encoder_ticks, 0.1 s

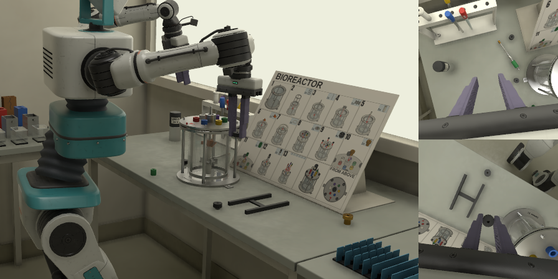R joints 109 36 -102 101 -76 86 -148, 454 -151 199, 0 -1 -100, -52 85 -1, 25. L joints 125 66 -106 109 97 -91 46, 466 340 282, 26 2 -97, 9 -100 0, 47. Torso joints 349. Base. Camera -319 -1715 607, 39 89 -24, 92 -39 4
3284,2456,882,3198,1184,3031,362,25,3467,2804,843,3286,3154,1018,2575,47,349,0,0,2048

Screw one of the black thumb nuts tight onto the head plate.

3290,2391,920,3203,1208,3046,334,0,3467,2805,843,3287,3154,1018,2574,47,349,0,0,2048
